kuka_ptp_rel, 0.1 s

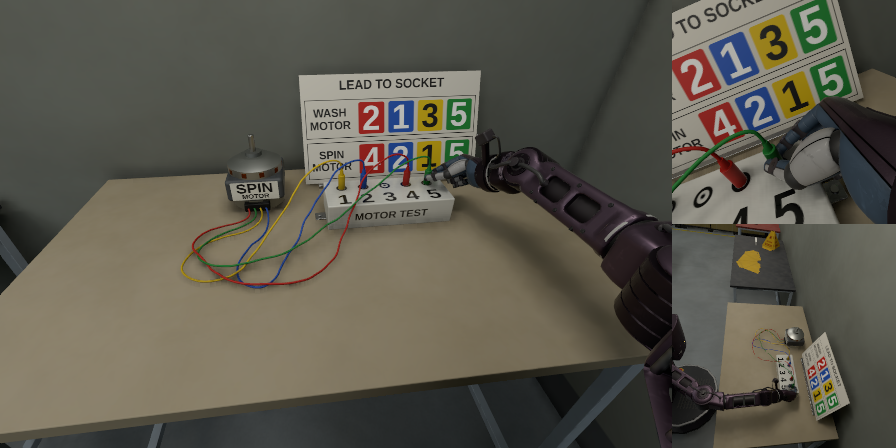R joints 89 37 -89 46 -61 30 -141, 746 -207 72, 34 79 -51, 91 -41 -4, 1, tips 16 29 104, 14 48 105, 5 38 53, -8 37 47, -18 35 43. Torso joints 448. Base. Head -1 35. Camera 137 -3 386, 81 -1 -58, -1 -100 0

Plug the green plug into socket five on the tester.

PTP_REL {A1 0.62, A2 0.09, A3 -0.24, A4 0.19, A5 -0.25, A6 0.31, A7 0.58}
GRIP(0.0)
SET_thumb({thumb_x 0.1, thumb_y -15.4, thumb_z 8.0})
SET_index({index_x -3.4, index_y 15.0, index_z 9.4})
